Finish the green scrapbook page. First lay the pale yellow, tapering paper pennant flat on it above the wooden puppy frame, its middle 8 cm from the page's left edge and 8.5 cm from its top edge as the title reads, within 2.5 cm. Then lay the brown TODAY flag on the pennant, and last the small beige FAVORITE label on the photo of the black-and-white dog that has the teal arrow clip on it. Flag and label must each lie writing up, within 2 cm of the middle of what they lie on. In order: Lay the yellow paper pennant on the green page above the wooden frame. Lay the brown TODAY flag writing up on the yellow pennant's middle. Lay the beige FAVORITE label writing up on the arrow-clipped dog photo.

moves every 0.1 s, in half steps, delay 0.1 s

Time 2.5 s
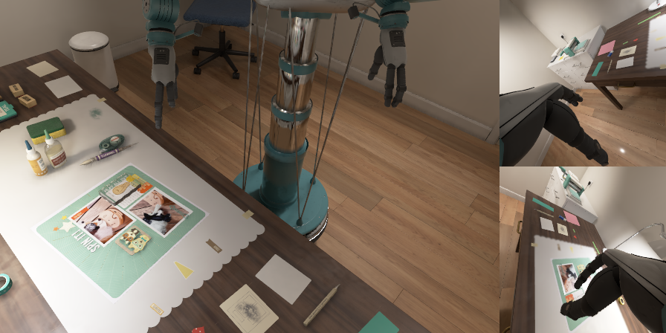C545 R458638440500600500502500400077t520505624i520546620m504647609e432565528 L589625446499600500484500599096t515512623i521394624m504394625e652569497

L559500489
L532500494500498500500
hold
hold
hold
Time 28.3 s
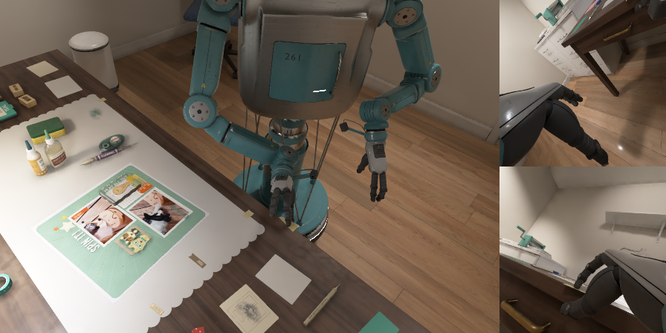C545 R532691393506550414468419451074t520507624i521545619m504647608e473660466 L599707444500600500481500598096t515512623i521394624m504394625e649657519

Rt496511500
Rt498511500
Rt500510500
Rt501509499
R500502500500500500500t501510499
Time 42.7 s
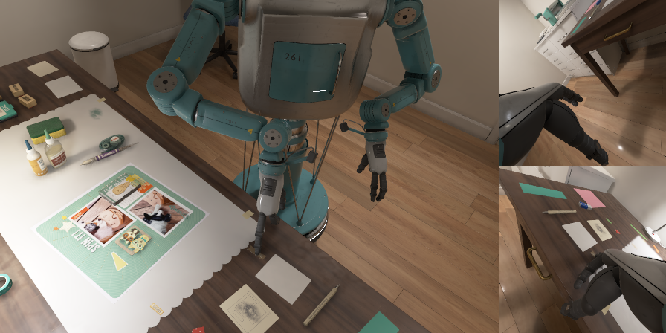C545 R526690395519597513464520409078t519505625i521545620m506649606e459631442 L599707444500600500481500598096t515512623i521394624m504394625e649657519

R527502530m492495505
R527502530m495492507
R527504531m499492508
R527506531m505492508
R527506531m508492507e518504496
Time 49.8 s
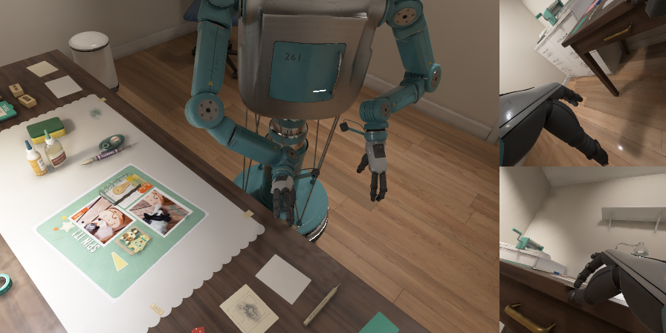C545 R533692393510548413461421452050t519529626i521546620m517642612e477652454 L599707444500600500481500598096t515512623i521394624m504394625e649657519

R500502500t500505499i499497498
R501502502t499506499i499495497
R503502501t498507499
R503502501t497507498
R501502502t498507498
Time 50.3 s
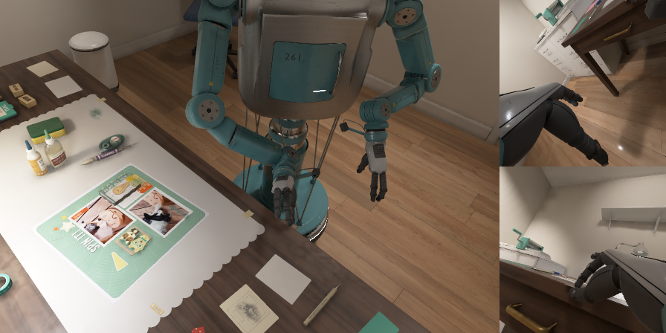C545 R534692394510548413461421452046t519534625i519548620m517642612e477652454 L599707444500600500481500598096t515512623i521394624m504394625e649657519

R501500502e496508511
Re495510513
R497496499t502505499i501496499
R499494498t504504499
R499486498t505504499i500496499
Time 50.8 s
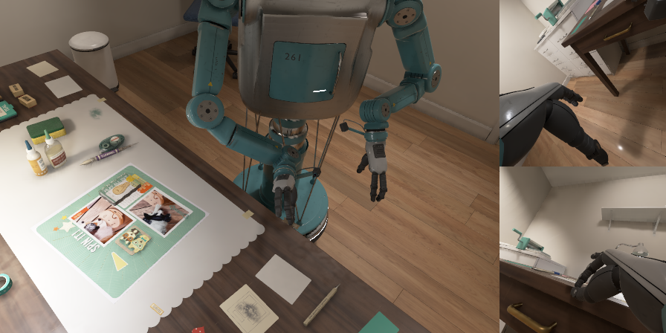C545 R534692394510548413461421452044t518536625i520547620m517642612e477653455 L599707444500600500481500598096t515512623i521394624m504394625e649657519

R500480500i500495498
R500476500
R500474500i500497498
R500482500
R500492500
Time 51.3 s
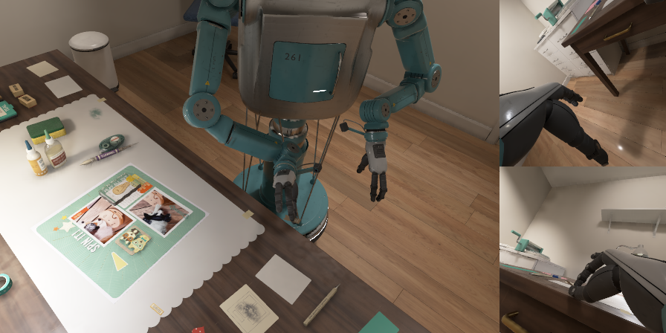C545 R534686394510548413461421452044t522535625i521545620m517642612e474652454 L599707444500600500481500598096t515512623i521394624m504394625e649657519

hold
hold
R480496494503502503500
R459490488510504507500
R438484480515506509500
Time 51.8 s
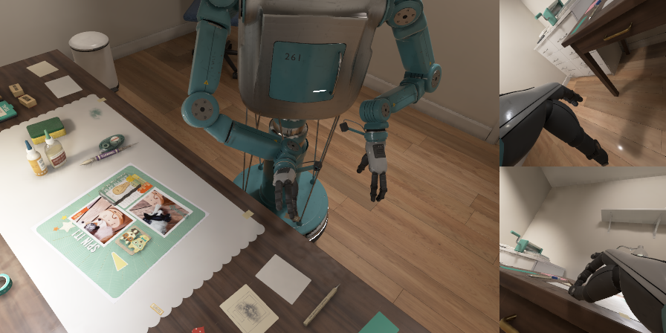C545 R532685393509549413462421451044t523535625i520545620m517642612e473651454 L599707444500600500481500598096t515512623i521394624m504394625e649657519

R426480477519508509500e436464490
R413478473522510510500e430456490
R408476471523510512500e428452496
R404478471521510512500e427452503
R403482470520508511500e431452507
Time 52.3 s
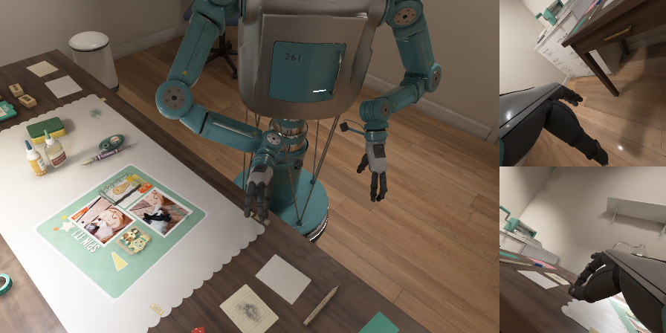C545 R510680387496565424465428440044t523535625i520545620m517642612e452639452 L599707444500600500481500598096t515512623i521394624m504394625e649657519

R401486470518508510500e435454512
R401490470515508509500e439456517
R401492470511506506500e444458521
R398496469509504505500e447460524
R399500471508502503500e451464529
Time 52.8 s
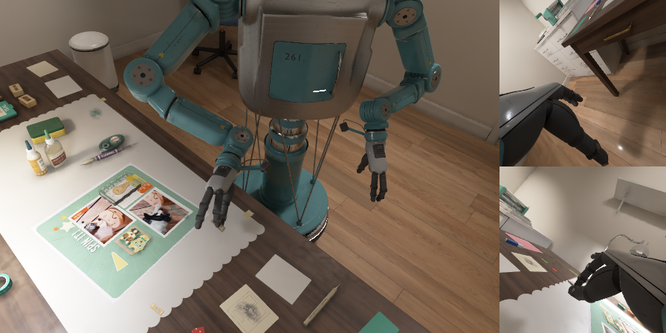C545 R486678380487574434466434433044t523535625i520545620m517642612e439630455 L599707444500600500481500598096t515512623i521394624m504394625e649657519

R399504471505502502500e458468528
R400504473503502503500e464470527
R399506471503502503500e470474525
R399504471503502503500e475476522
R400506473504502500500e480480518
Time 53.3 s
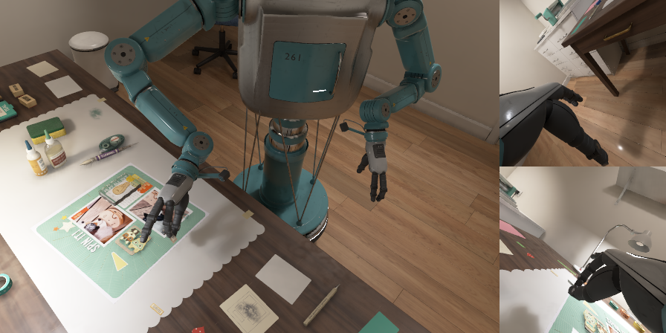C545 R457679371484577438466437430044t523535625i520545620m517642612e427620463 L599707444500600500481500598096t515512623i521394624m504394625e649657519

R405506475503502501500e484484514
R414510475503502503500
R437522482
R460534490
R480536496
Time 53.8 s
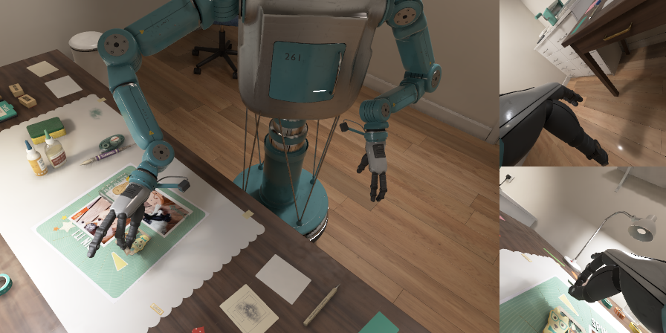C545 R437681366482578440467438429044t523535625i520545620m517642612e425619465 L599707444500600500481500598096t515512623i521394624m504394625e649657519

R495528498
R500516500
hold
hold
hold
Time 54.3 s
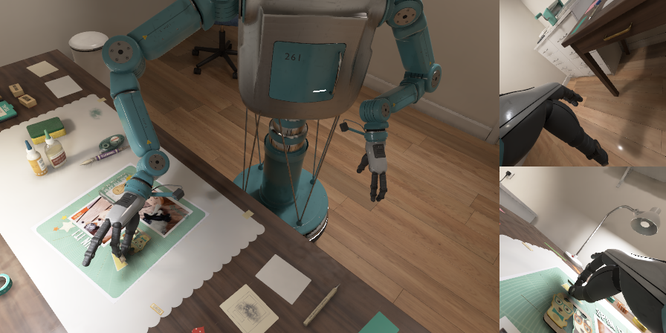C545 R434687365482578440467438429044t523535625i520545620m517642612e427622464 L599707444500600500481500598096t515512623i521394624m504394625e649657519

Rt496501500i500506503m495497503
Rt495501500
Ri500506503m495498502
Ri500506502m495499501
Rt501500500i500505502m495499501
Rt502499500i500505502m495499501
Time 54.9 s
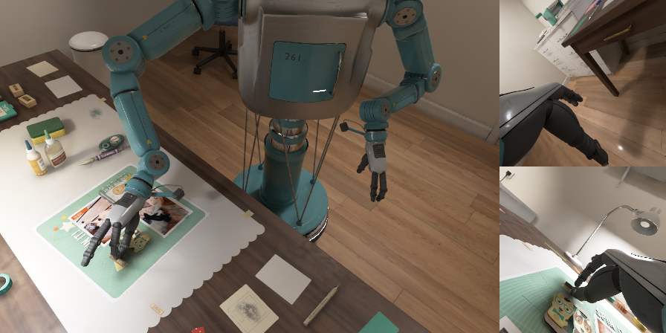C545 R434687365482578440467438429046t518536625i520554624m509639615e427622464 L599707444500600500481500598096t515512623i521394624m504394625e649657519

Ri501505501m496499500
hold
Rt501500500m498499500
Rm499498501
Rm500497502
hold
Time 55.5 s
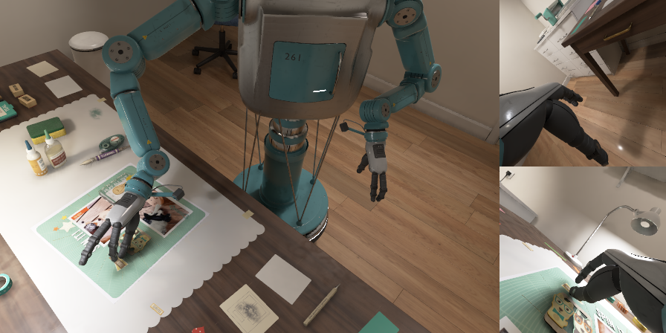C545 R434687365482578440467438429048t521535625i521559625m504637616e427622464 L599707444500600500481500598096t515512623i521394624m504394625e649657519

Rm500498501
R501498502
R503496507m500499500
R505492511m500499500
R506488513
R507480515
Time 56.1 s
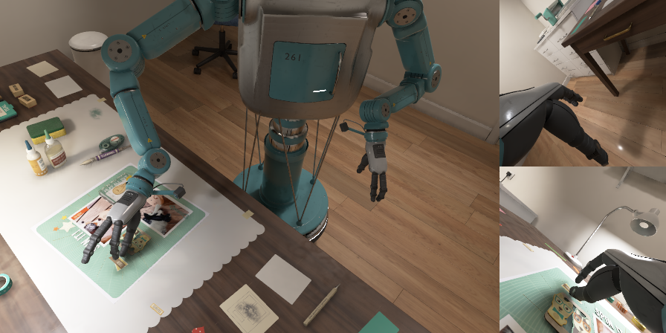C545 R435686367482578441467438429046t521535625i521559625m504634617e426621466 L599707444500600500481500598096t515512623i521394624m504394625e649657519

R508470514502500499500
R514462511505502498500
R524456509510502493500
R535466504519500489500
R542486496526500486500e502472481
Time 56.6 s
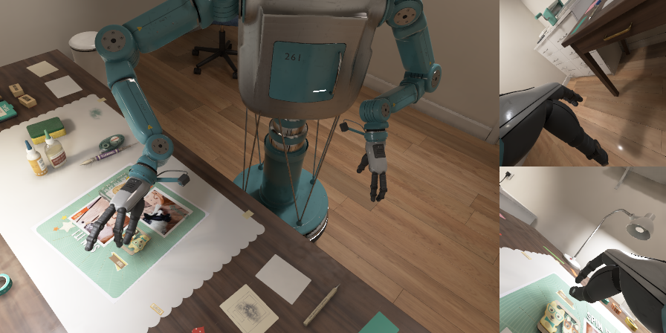C545 R439678370484582445464443426046t521535625i521559625m504633617e422615468 L599707444500600500481500598096t515512623i521394624m504394625e649657519

R546500490530500484500
R549504487532502483500
R547506487532502483500
R546504486531502481500
R546506486531500481500
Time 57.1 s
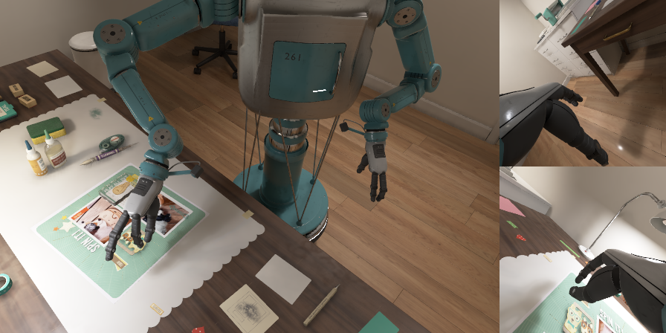C545 R450678369495594467458468415046t521535625i521559625m504633617e426611461 L599707444500600500481500598096t515512623i521394624m504394625e649657519

R547506487532500483500
R547506487532502483500
R547506487531502481500
R545506488529502482500e536490459
R539504489526500486500
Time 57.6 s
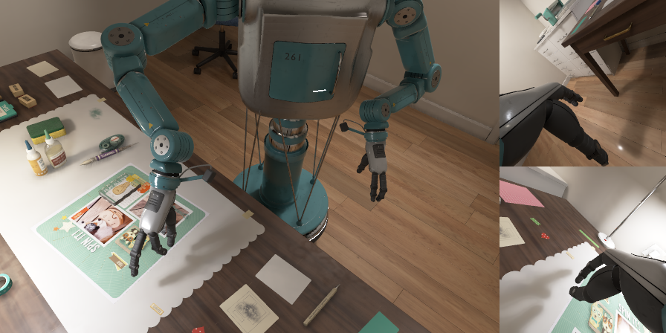C545 R464680366511599497454503411046t521535625i521559625m504633617e436609449 L599707444500600500481500598096t515512623i521394624m504394625e649657519

R533504491521500488500
R526504495517502490500
R516504497510502493500
R507502497505500498500
hold
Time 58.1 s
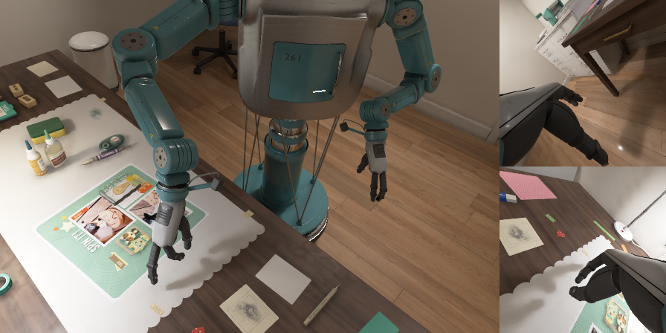C545 R471681365520597512454520413046t521535625i521559625m504633617e441609444 L599707444500600500481500598096t515512623i521394624m504394625e649657519

hold
hold
Rt500497500i500494498m500506496
Rt502494500
Rt502493501i500494498m500506496
Rt501492500i499494497m500505496
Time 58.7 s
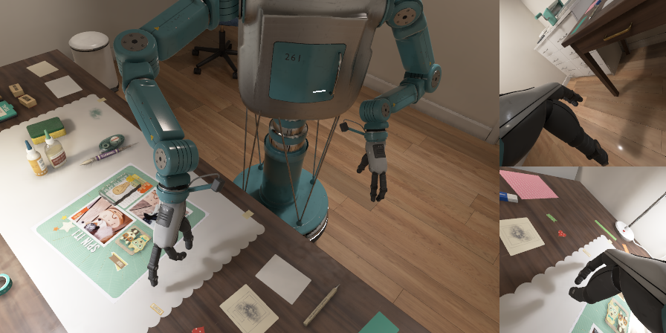C545 R472681365520597513455521413050t522532625i521554623m504639614e442609443 L599707444500600500481500598096t515512623i521394624m504394625e649657519

Rt500492500i499494497m500504497
Rt499493500i499495498m500503498
Rt499491500i500496499
Rt499491500i500497499m500502499
Rt499491500m500502499
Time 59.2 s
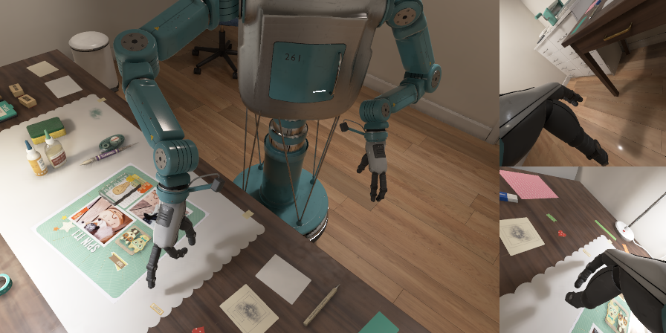C545 R472681365520597513455521413060t521520625i521547620m504644611e442609443 L599707444500600500481500598096t515512623i521394624m504394625e649657519

Rt499491500m500502499
Rt499491500m500502499
Rt499492499m500501499
hold
R504502494
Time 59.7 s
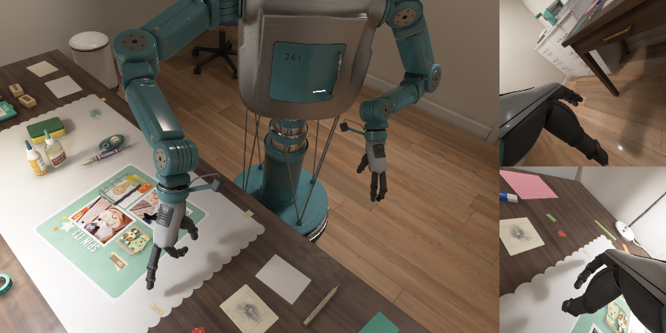C545 R472681365520597513455521413074t520507625i520546620m504646609e442609443 L599707444500600500481500598096t515512623i521394624m504394625e649657519

R508508483
R514514472
R516520467
R515524469
R510526478
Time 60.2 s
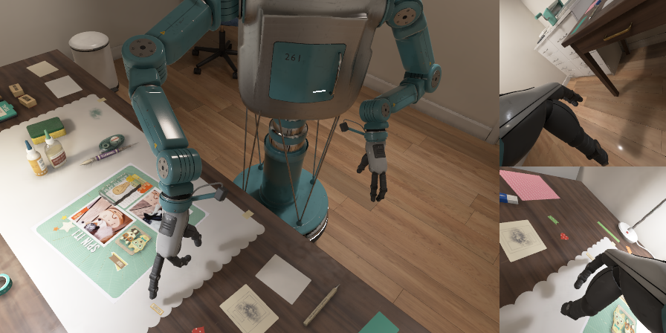C545 R474684359520597514455521413076t520505624i520546620m504646609e450612439 L599707444500600500481500598096t515512623i521394624m504394625e649657519

R506524489
R501522497
R505514496
R514508492
R523506487m500498502
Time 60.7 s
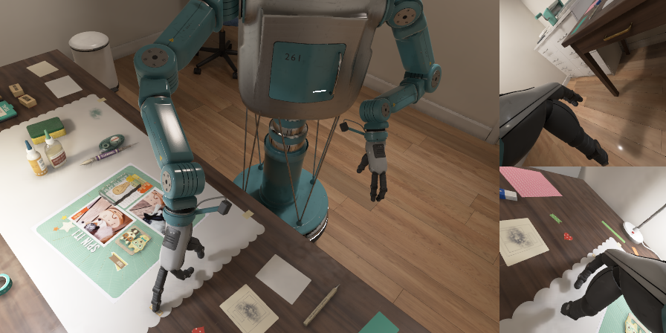C545 R476689356520597513455520413077t520505624i520546620m504648607e455615437 L599707444500600500481500598096t515512623i521394624m504394625e649657519

R526506486m501496504
R531506486502498499500m501495505
R533506485
R533506491m500494505
R534506502m500494505
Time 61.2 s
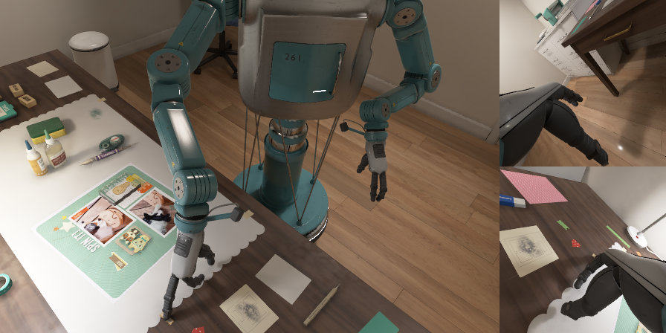C545 R482689352519597512455520413076t520505624i520546620m504648608e462616434 L599707444500600500481500598096t515512623i521394624m504394625e649657519

R530506513502498499500m499494505e502494499
R526506523m499496504
R524506529504498498500m498497503
R525506530m498498502
R524504529m497498502
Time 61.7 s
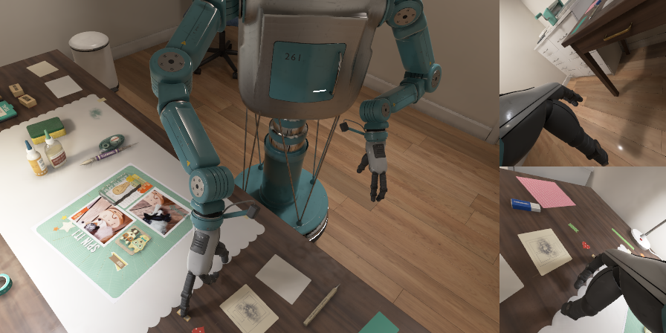C545 R490689356519598511456519412076t520505624i520546620m504646609e461614435 L599707444500600500481500598096t515512623i521394624m504394625e649657519

R522504529m498498502
R522504529505498498500m499498502
R525504530m501497502
R525506530m503498501
R525506530m504498501
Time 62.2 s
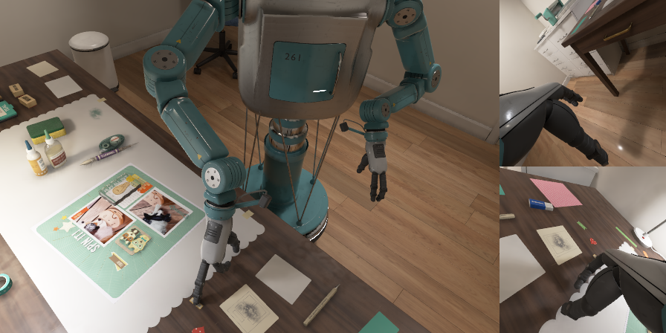C545 R497689363519597512457519412076t520505624i520546620m503647608e458614436 L599707444500600500481500598096t515512623i521394624m504394625e649657519

R524504529504498498500m504497503
R524504529m502495504
R522504529m498495505
R522504529m494496504
R522504529502498499500m492497504
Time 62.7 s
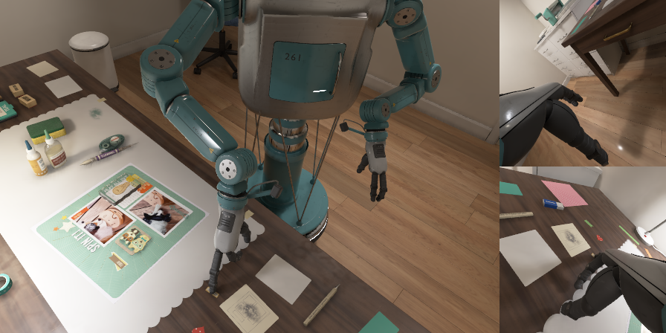C545 R503689370519597512458520411076t520505624i520546620m507647608e456614437 L599707444500600500481500598096t515512623i521394624m504394625e649657519

R524506529m492497504e500496500
R525506530
R525504530m499497503
R525506530505498498500m505503496
R524506529m508503496
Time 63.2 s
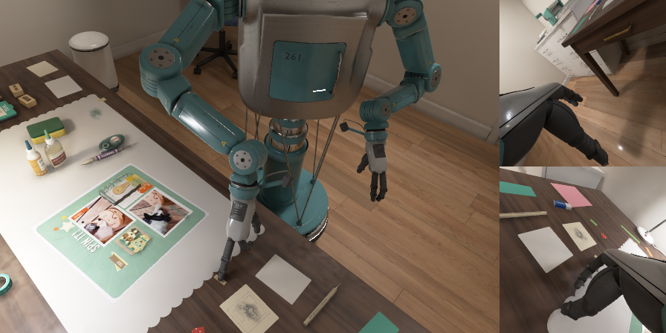C545 R509689376519598512459519411077t520505624i520546620m499648608e456614437 L599707444500600500481500598096t515512623i521394624m504394625e649657519

R524504529m508503496
R524502529m508500500
R523500527502498499500m504496504
R523500527m499493507
R523502527
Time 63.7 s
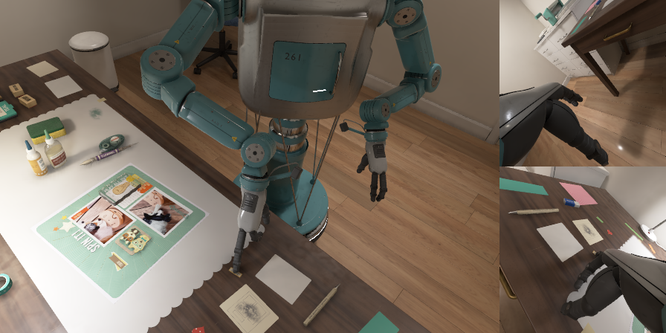C545 R515689383519597514460520410078t520505624i520546620m510651604e457615437 L599707444500600500481500598096t515512623i521394624m504394625e649657519

R523502527
R523504527
R526504528502498499500e510500493
R526504528m500497503
R524504529
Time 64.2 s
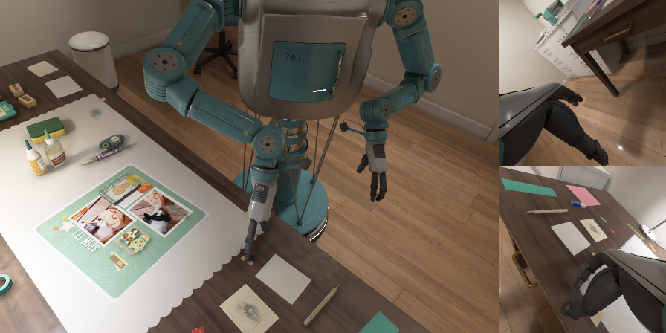C545 R521689390519597513461519410077t520505624i520546620m508648607e459615436 L599707444500600500481500598096t515512623i521394624m504394625e649657519

R523502527
R523504527504498500500
R525504526
R524504529502498499500
R524504529
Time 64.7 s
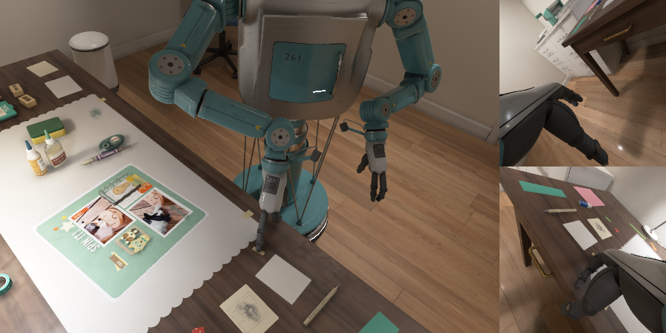C545 R527689397518597513462520410077t520505624i520546620m509648607e461617435 L599707444500600500481500598096t515512623i521394624m504394625e649657519

R524504529
R526504528504498498500
R523504527
R523504527
R526504528e518500496
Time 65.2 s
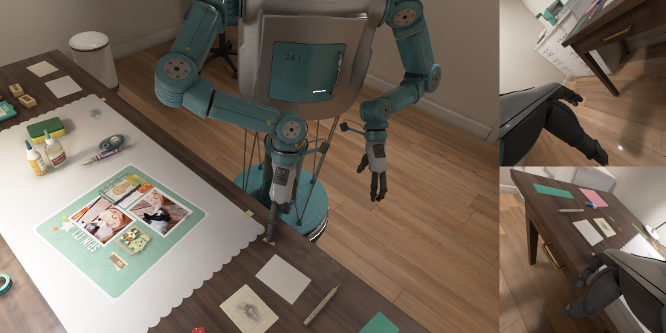C545 R534689404518597513463519409077t520505624i520546620m509648607e465619434 L599707444500600500481500598096t515512623i521394624m504394625e649657519

R523504527503498501500
R520504524
R515504518504498498500
hold
hold
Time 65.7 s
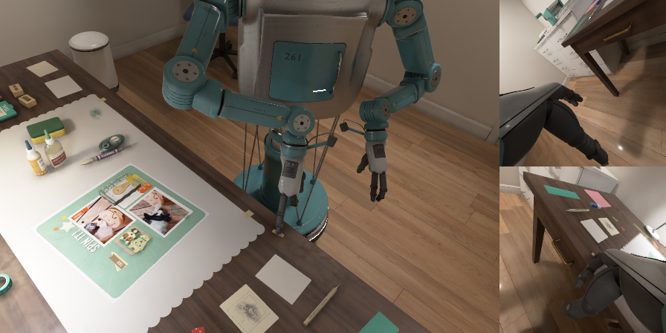C545 R539689409518597514464520409077t520505624i520546620m509648607e468619434 L599707444500600500481500598096t515512623i521394624m504394625e649657519

hold
hold
hold
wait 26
R505504506
R510504513501502497500
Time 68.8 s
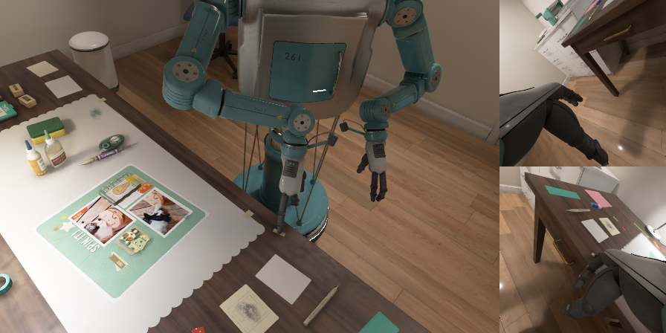C545 R539689409518597514464520409077t520505624i520546620m509648607e469619434 L599707444500600500481500598096t515512623i521394624m504394625e649657519

R515504518
R517504519
R517504519
R514500516
R509488509
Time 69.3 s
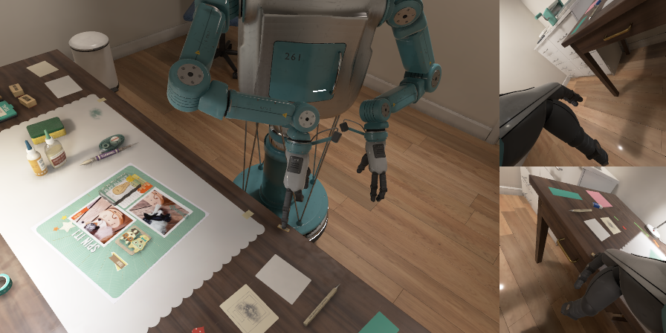C545 R543689414519597513463519409077t520505624i520546620m509648607e472621434 L599707444500600500481500598096t515512623i521394624m504394625e649657519

R501474502501500497500
R490466493492502497500
R483468486482506499500
R473482479474508501500e483490501
R468496473469510499500e482498504
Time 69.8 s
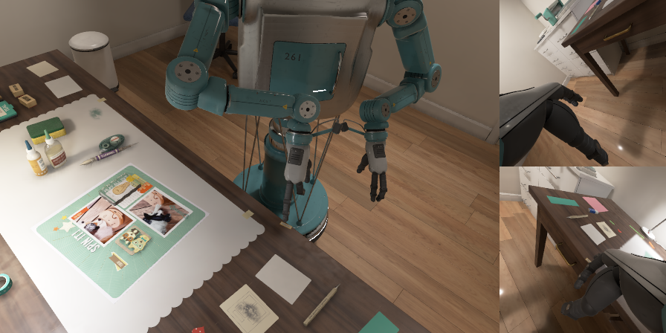C545 R541683412520598505461512409075t520505624i520546620m508646610e469618433 L599707444500600500481500598096t515512623i521394624m504394625e649657519

R465502472466512498500e481506506
R466504474464512499500e484512507
R466504474464512499500
R470506476469510499500
R476504480475508498500
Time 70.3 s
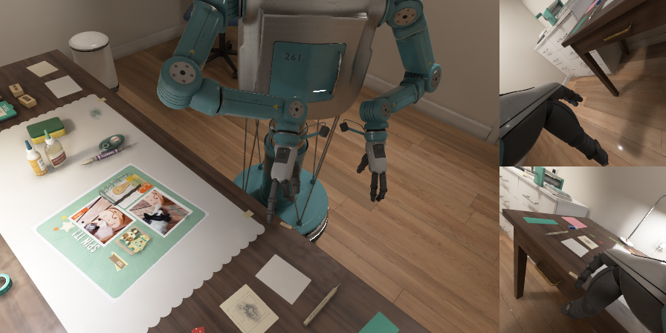C545 R532683404521594473452486413075t520505624i520546620m508646610e465621435 L599707444500600500481500598096t515512623i521394624m504394625e649657519

R483502486480506500500
R490502492
hold
hold
hold
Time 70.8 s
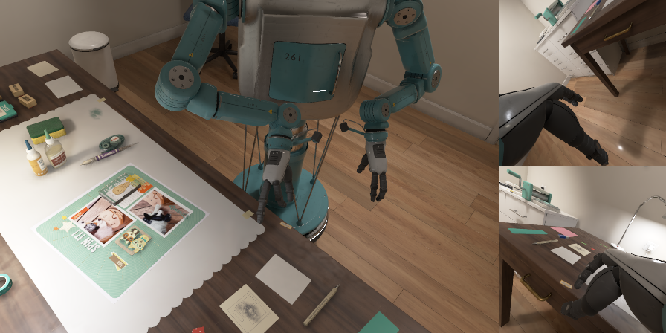C545 R529683401520590462449476417075t520505624i520546620m508646610e464622436 L599707444500600500481500598096t515512623i521394624m504394625e649657519

R502502499490498502500
R505504496482498504500
R505506491476496504500
R504508489472494506500
R504510489468494508500e516534510
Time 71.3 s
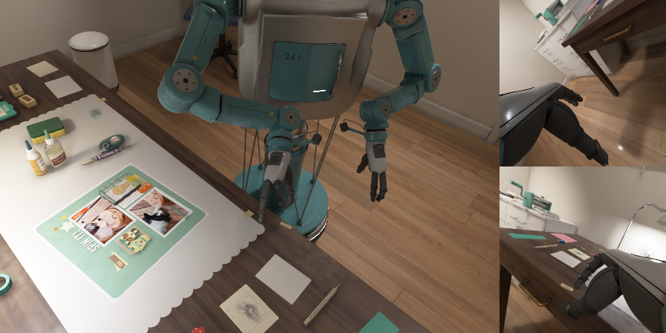C545 R530684399519585450452464420075t520505624i520546620m508646610e467626437 L599707444500600500481500598096t515512623i521394624m504394625e649657519

R505510491466494507500e513544518
R505510491466494507500e510546522
R506510489467494509500e513544523
R503510488467494509500e513542525
R504510489466494507500e512540525
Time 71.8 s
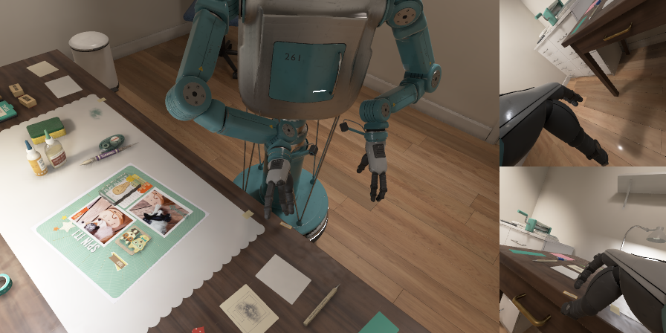C545 R531686396517570430459441431075t520505624i520546620m508646610e469635441 L599707444500600500481500598096t515512623i521394624m504394625e649657519

R505508491469494505500e511538524
R503510492474496505500e508534523
R500510489480496505500e507526521
R498514490486498504500e504520518
R497516493e502518514
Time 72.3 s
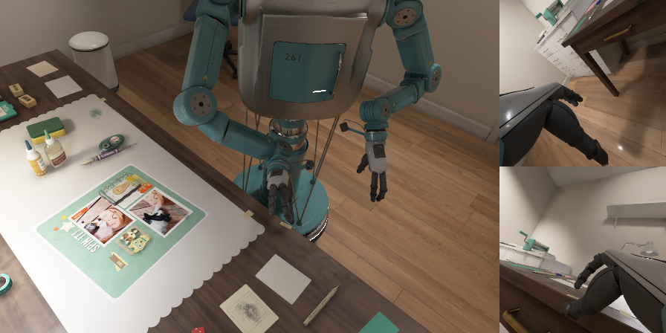C545 R531688392517550415465422448075t520505624i520546620m508646610e472645448 L599707444500600500481500598096t515512623i521394624m504394625e649657519

R496518495e499516513
R497516497e499514513
R498514501e499512513
R501508502
R504504505
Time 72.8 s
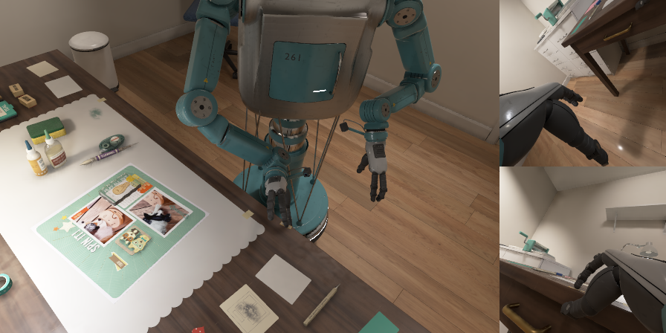C545 R531691392516549414466421449075t520505624i521546620m508646610e472648451 L599707444500600500481500598096t515512623i521394624m504394625e649657519

R507502506i500499500
R508502507i500497499
hold
Ri499496498
Ri499496498
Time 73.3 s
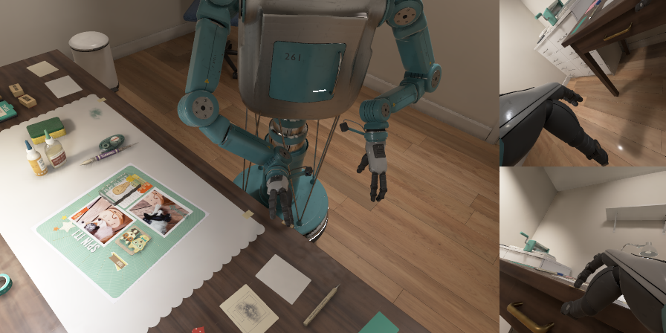C545 R532692393517549414466421449076t520505624i521546620m508646610e473649451 L599707444500600500481500598096t515512623i521394624m504394625e649657519

Ri499495497
R500502500500500500500
Rt499511501i500494497
Rt497511500
Rt497511500
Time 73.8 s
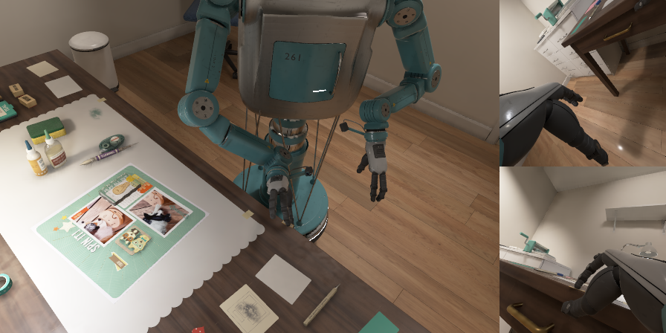C545 R532691393517548414466421449068t518513625i520545620m508646610e473649451 L599707444500600500481500598096t515512623i521394624m504394625e649657519

Rt498511500
Rt500510499
Rt501510499
Rt501510499
Rt500510499
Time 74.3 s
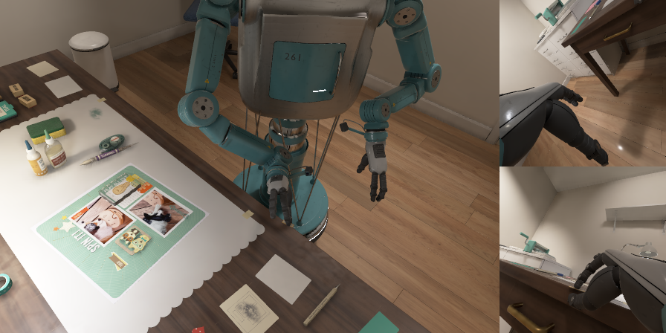C545 R532691393517548414466421449056t518525624i520545620m508646610e473649451 L599707444500600500481500598096t515512623i521394624m504394625e649657519

Rt499510498
Rt499510498
Rt499510498
Rt500510498
hold
